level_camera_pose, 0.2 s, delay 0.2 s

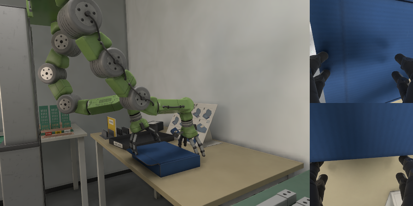R 179 340 1072, 14 97 22, -50 -12 86, 126, tips 18 -74 147, 18 74 146, -18 74 146, -18 -74 147. L -57 294 1040, 27 95 15, 83 -31 45, 118, tips 18 67 146, 18 -67 146, -18 -67 147, -18 67 147. Base. Camera 388, 0 7 100, 100 4 0
R545585518514597522450488586126t500500500i500500500m500500500r500500500 L486574510527595515583469545118t500500500i500500500m500500500r500500500 B500500500

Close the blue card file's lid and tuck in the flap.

R544585518514597522450488586126t500501500m500499500 L485581509531594517582465545118r500499500
